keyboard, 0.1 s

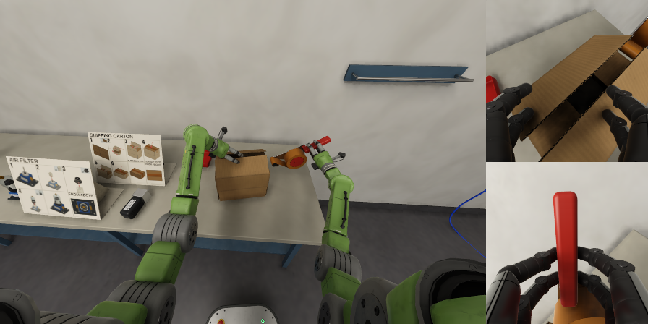R 353 515 648, -13 0 99, 50 86 7, 15, tips 18 -15 145, 18 16 146, -18 16 146, -18 -14 146. L -64 521 597, 40 76 51, 79 0 -61, 96, tips 18 59 149, 18 -54 149, -18 -54 149, -18 58 149. Base. Head -3 44. Camera 774, 0 70 72, 100 0 0

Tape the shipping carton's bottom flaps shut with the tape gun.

R> x15 L> a1 f6 x13 thumb 0 -3 0 index 0 4 0 middle 0 4 0 ring 0 -4 0
